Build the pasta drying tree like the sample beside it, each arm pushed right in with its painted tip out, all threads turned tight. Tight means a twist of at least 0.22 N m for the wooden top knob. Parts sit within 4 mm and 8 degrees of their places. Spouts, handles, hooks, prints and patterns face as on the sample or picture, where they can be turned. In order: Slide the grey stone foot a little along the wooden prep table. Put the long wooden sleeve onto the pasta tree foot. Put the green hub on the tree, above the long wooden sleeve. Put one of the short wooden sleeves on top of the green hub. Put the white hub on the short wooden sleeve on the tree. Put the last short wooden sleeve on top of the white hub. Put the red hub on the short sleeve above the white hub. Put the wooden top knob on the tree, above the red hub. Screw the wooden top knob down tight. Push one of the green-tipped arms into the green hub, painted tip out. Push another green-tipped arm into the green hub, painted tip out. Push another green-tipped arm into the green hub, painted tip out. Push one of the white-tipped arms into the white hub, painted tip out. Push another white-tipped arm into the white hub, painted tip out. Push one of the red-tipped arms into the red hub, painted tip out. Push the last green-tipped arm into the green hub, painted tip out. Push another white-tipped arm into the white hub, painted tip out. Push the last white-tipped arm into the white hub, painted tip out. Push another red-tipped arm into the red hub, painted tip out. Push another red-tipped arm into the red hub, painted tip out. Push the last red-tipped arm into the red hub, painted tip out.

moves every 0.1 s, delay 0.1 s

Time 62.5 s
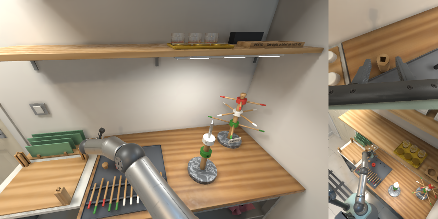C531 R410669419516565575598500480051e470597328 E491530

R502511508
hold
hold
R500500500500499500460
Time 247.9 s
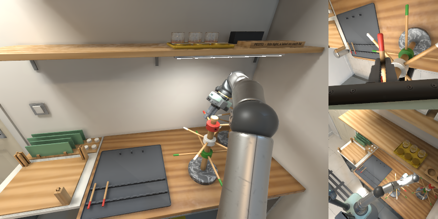C531 R552600394452587487585550515009e551549316 E491530

R508504499490516499500
R502501499497504500500
R493496497509484501500
R499499497502496500500e503498497
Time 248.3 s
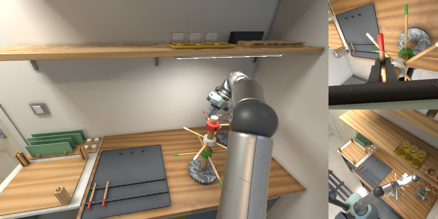C531 R552600394452587487585550515009e551548316 E491530

R508504499491515499500
R502501498497503500500
R493496497508485501500
R499499498502497500500
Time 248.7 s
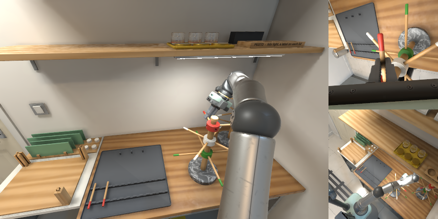C531 R552600393451586487586550510009e552549316 E491530

R508504498491515499500
R502501498497503500500
R493496497508485501500
R499499497502496500500
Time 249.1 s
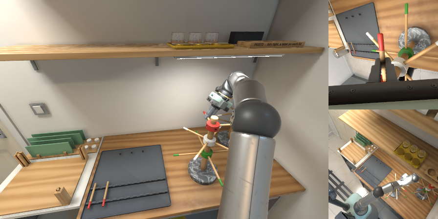C531 R552600393451586487586550509009e552549315 E491530

R507504499492514499500
R503501499498503500500
R495496497507486500500
R499499497501497500500
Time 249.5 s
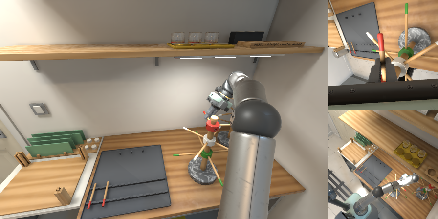C531 R552600393452587487586550514009e551548315 E491530

R507504498492513500500
R502501498498502500500
R495497497507487500500
R500499497501497499500
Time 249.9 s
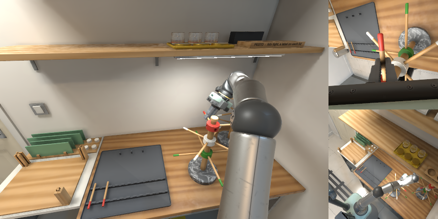C531 R552600393451586487586550510009e551548315 E491530

R507504498492512499500
R502501499498502500500
R494497497507487501500
R498499497502496500500
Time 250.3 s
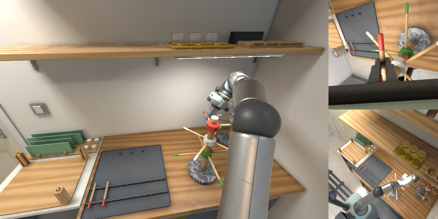C531 R552600392451587487585550514009e551547314 E491530

R506504500493511500500
R505503503495508500500
R499500503501497500500
hold
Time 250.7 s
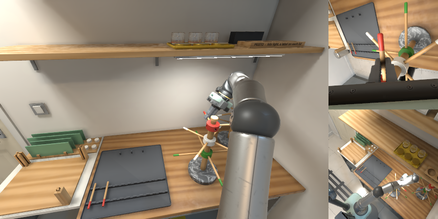C530 R553600393451586487586550506009e551549316 E491530

R500499502501498500500
hold
hold
R500500502500500500514
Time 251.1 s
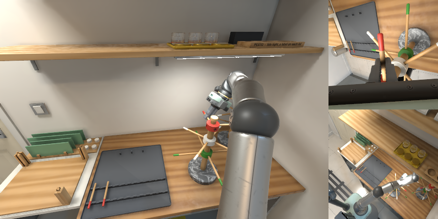C531 R553600393451586487586550508009e551549316 E491530

hold
hold
hold
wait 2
R506489501
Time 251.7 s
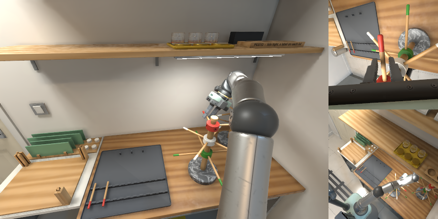C531 R553600394451586487586550508023e551549316 E491530

R510479502
R502480499501499500500
R488487494501498500500
R473494488503495500500
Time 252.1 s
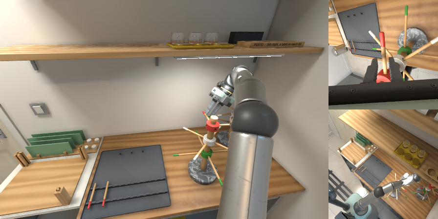C531 R554593393451586487586550509023e551549316 E491530

R463503485505492499500
R455509482509486499500e483479471
R452512482512480499500
R454513482514476499500
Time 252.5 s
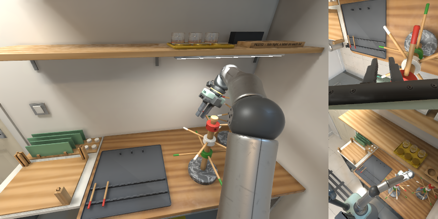C531 R539594388453588488584548525023e545542307 E491530

R455514483516473499500
R457515484516471498500
R458516484515470498500
R458516484515470498500
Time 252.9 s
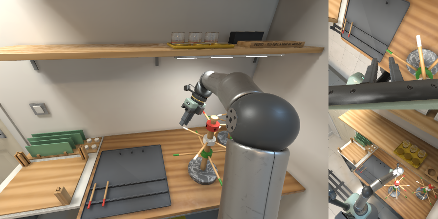C531 R519601380460591491566536566023e538535296 E491530

R458516484514470497500
R458517484513470497500
R458518485513470497500
R459518485513470497500
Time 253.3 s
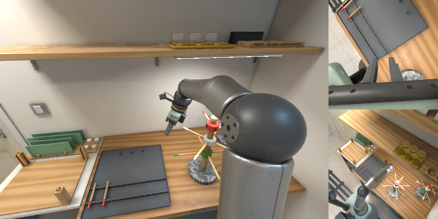C531 R500608373467594494528516595023e533533289 E491530

R459519485512469497500
R460520485511469496500
R461521485510469495500
R461523485509469495500
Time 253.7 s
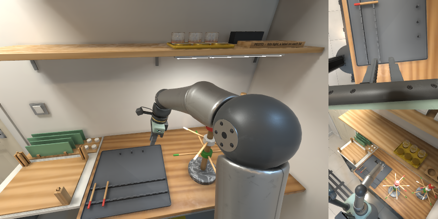C531 R481617366475597498481497598023e528532287 E491530

R463526486509469495500
R466529486509469495500
R469532486508469495500
R472536487507468495500e489509521
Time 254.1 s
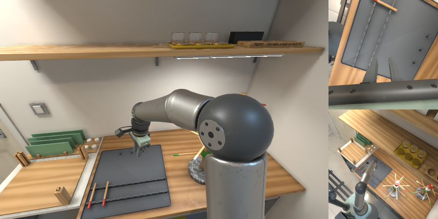C531 R463631359484599502432487572023e522535294 E491530

R474538487506468494500
R474538487506469494500
R470536486506469494500
R466535484505470493500
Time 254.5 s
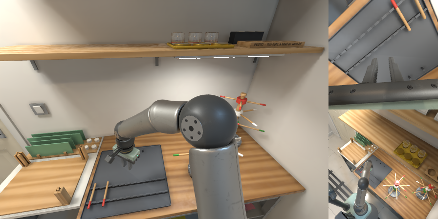C531 R451648353491599505405490530023e514540304 E491530

R462535483503472493500
R459535483502478495500
R459534483502484497500
R467527486501491498500
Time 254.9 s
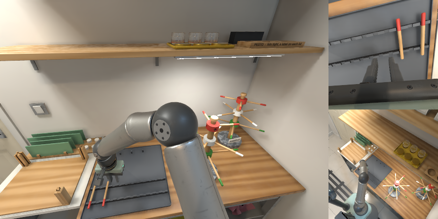C531 R434663345498600508400499491023e498551312 E491530

R477519490501497499500
R489509495
R497503498500500501500
hold
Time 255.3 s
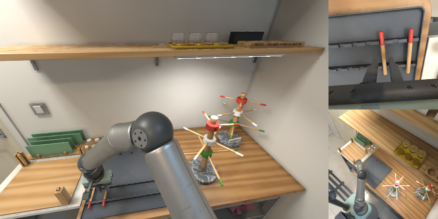C531 R425670342499600509401501485023e492555313 E491530

hold
R500510501e499506507
R501520503
R500523503
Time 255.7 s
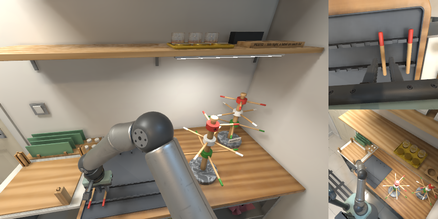C530 R425672342498600509401500485023e491556314 E491530

R500519501
R500511501
hold
hold
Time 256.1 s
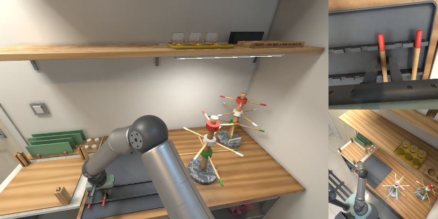C531 R425680343499600509401500485023e489560317 E491530

R500499500500499500477
hold
R500500500
hold
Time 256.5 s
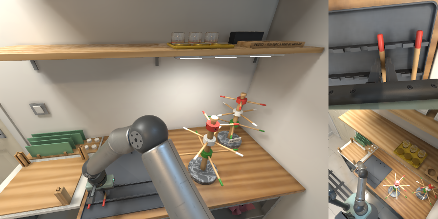C531 R425680343498600509401500484009e489560317 E491530

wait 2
R501490500
R504481500
R516476500
R529475502
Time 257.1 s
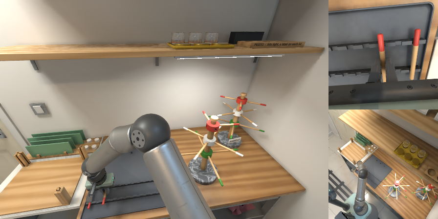C531 R426676343498600509401500484009e491557316 E491530

R541471503500501500500
R548468502
R551466502
R551465503499501499500
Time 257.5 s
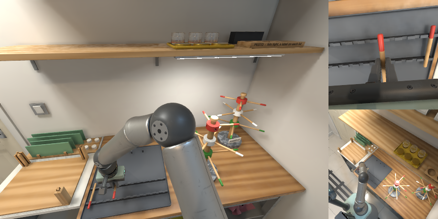C531 R446661344498600509401499485009e510542305 E491530

R551464503
R550464503500501500500
R549463504500501500500
R549462505
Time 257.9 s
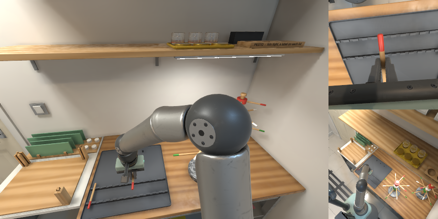C531 R468645345498600509401499487009e524532288 E491530

R548461505499501499500
R547461505500502499500
R550465505
R554470504500501500500
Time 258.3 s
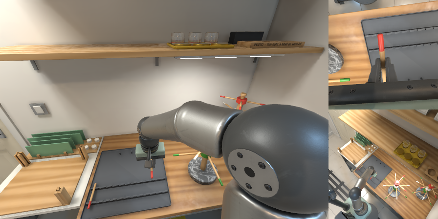C531 R490628347499600509401500488009e527528268 E491530

R556474504
R556477503500501499500
R557478503
R558478503500501500500
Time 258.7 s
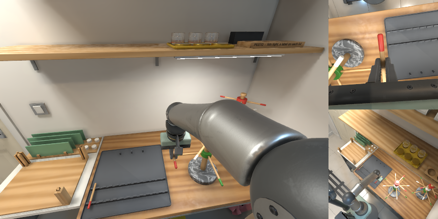C531 R515617348499600509401500490009e527528258 E491530

R558478503499502500500
R558478503
R557479504
R553481504
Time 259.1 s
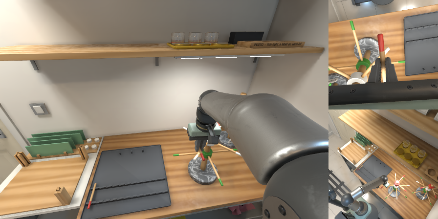C531 R541607350498600508400499491009e529528258 E491530

R542485504
R528490503
R514495502
hold
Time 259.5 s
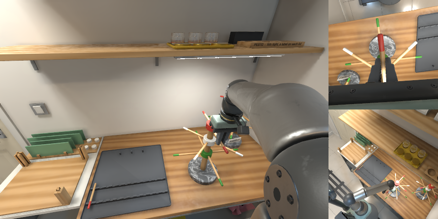C531 R556601351498600508400499491009e531528261 E491530

hold
hold
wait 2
R499501500
hold
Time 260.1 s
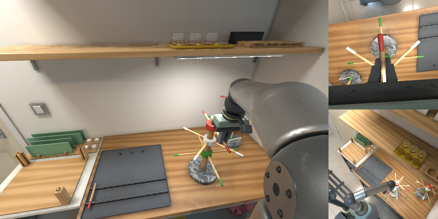C531 R557601351499600508400500492009e531528261 E491530

hold
hold
R500500504
R500500507
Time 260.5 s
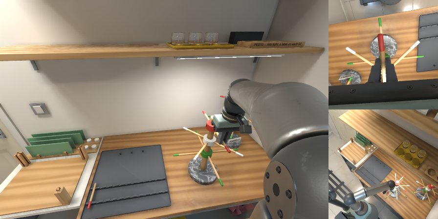C531 R557601351499600508400500492009e531528261 E491530

R500500508500499500500
R500500507501498500500
R503500506501493500500
R505500505500491500500
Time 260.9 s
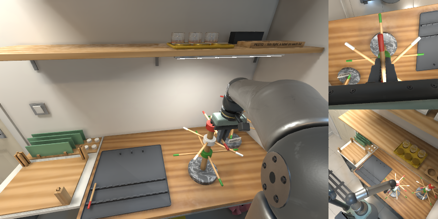C531 R557601355499600509401500488009e532528264 E491530

R496500503500508500500
R489500503500523500500
R499500503500502499500
R511501504500478500500
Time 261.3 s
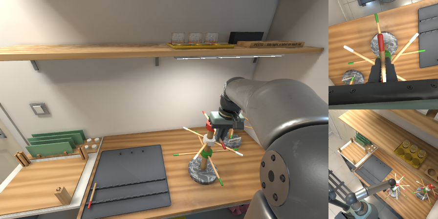C530 R556600356500600508400500499009e532528265 E491530

R502501502501496501500
R489501501501521500500
R498500502500504499500
R511500504500479500500
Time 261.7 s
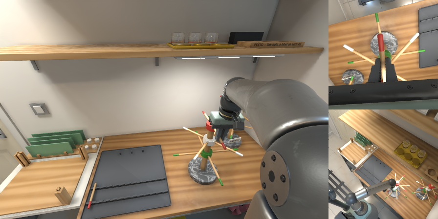C530 R557601356500600509400500494009e532528265 E491530

R502500503500496501500
R489500501500522500500
R497500502501504499500
R510500504501479500500
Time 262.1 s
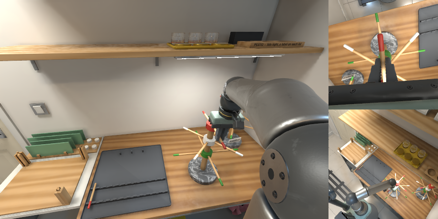C530 R556601356500600508400500499009e532528265 E491530

R502500503500496501500
R489500502500521500500
R497501502501504499500
R510500504501479500500
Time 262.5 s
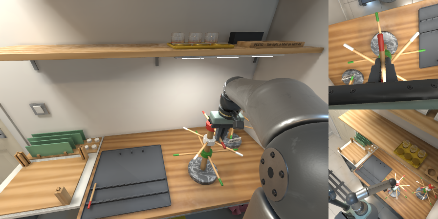C530 R556601356500600508400500499009e533528265 E491530

R502500503500496501500
R489500502500522500500
R497500501501504500500
R510500504501478500500
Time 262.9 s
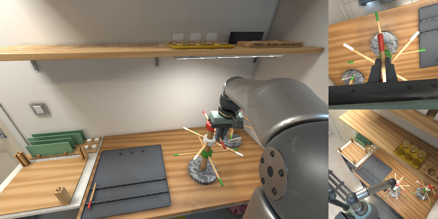C530 R556601357500600508400500499009e533528266 E491530

R502500503500496500500
R489500501500522500500
R497500502501504500500
R510500503501479500500
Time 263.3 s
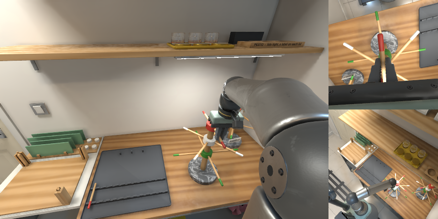C531 R556601357500600508400500499009e533528266 E491530

R502500502500496500500
R489500501500521500500
R497500502501504500500
R510500503500479501500
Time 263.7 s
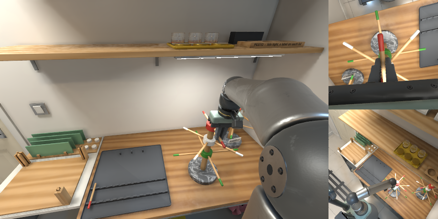C531 R556601357500600509400500499009e533528266 E491530

R502500502500496501500
R490500501500521499500
R497500501501504499500
R509500502501479501500
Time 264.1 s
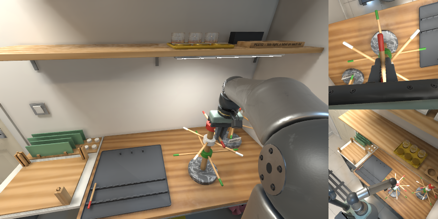C531 R556601358501600508400501499009e533528267 E491530

R502500502500496501500
R490500500500520500500
R497500501500504499500
R509500502500481500500
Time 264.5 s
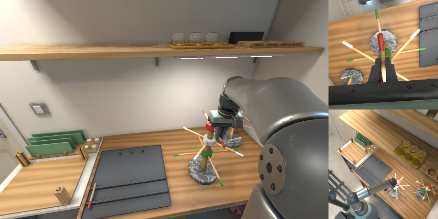C531 R557601358500600509400500494009e533528267 E491530

R502500502500496501500
R491500500500519500500
R497500501500504499500
R508500502500482500500
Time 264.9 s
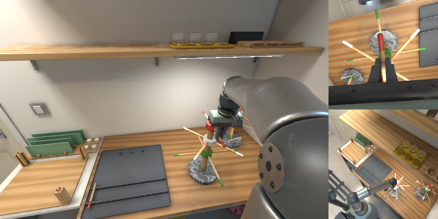C531 R557601358500600508400500495009e533528267 E491530

R502500502501496501500
R491500501501517500500
R498500501500504499500
R508500502500483500500
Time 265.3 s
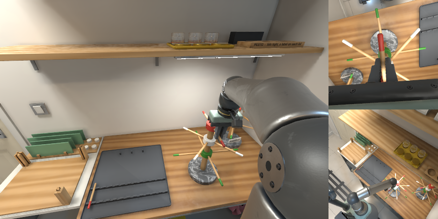C531 R556601359500600509400501498009e533528267 E491530

R502500502500496501500
R492500501500517500500
R498500501500503500500
R508500502500483500500
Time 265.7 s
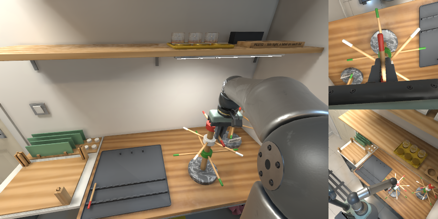C531 R556601359500600509400500498009e533528268 E491530

R501500502501496500500
R492500501501516500500
R498500502500503500500
R507500502500484500500
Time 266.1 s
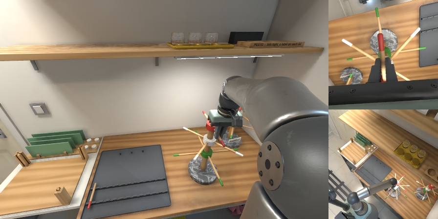C530 R556601359500600509400500497009e533528268 E491530

R501500502500497500500
R492500502500516500500
R498500502501503500500
R507500503501485500500
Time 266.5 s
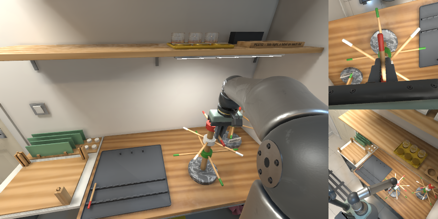C531 R557601359500600509400500494009e534528268 E491530

R501500503500497501500
R492500502500515500500
R498500502501503500500
R507500503501485500500
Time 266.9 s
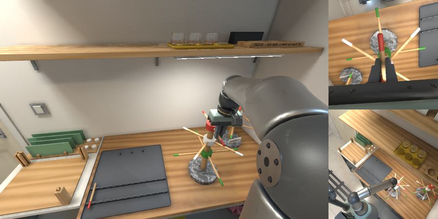C530 R556601360500600508400500496009e534528268 E491530

R502500503500495500500
R493500501500513500500
R495501498500509500500
R501501496501497500500
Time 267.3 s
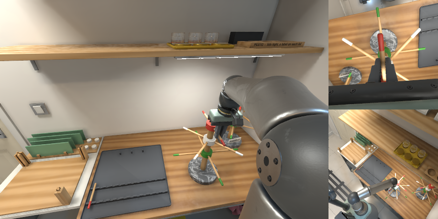C530 R556601359499600508400500496009e534528268 E491530

R503500498501495500500
hold
hold
R501500498499500500514
hold
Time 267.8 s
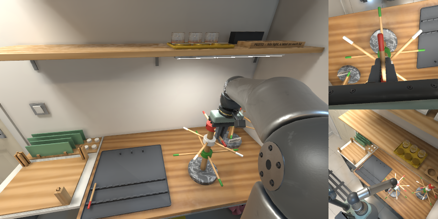C531 R557601359499600509400500491009e533528267 E491530

hold
hold
hold
hold
R499487499
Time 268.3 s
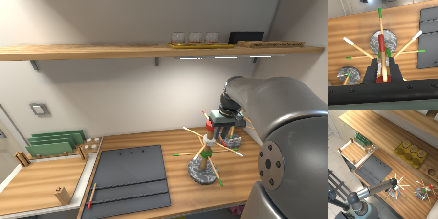C531 R557601358499600509400500491023e533528267 E491530

R497476497
R486479495
R472489494
R457502493
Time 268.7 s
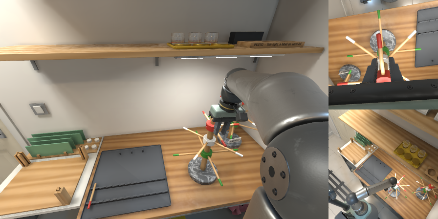C531 R554594357499600509400500491023e532528265 E491530

R446513492500499500500
R441520492
R441523492500499500500
R442526492
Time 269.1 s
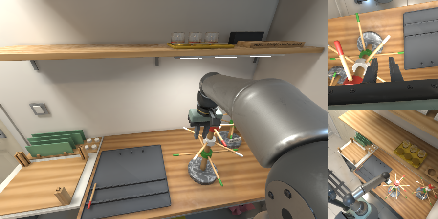C531 R532598354499600509400500490023e530528259 E491530

R443527493500499501500
R444528493
R444529493500499500500
R444529494500498500500
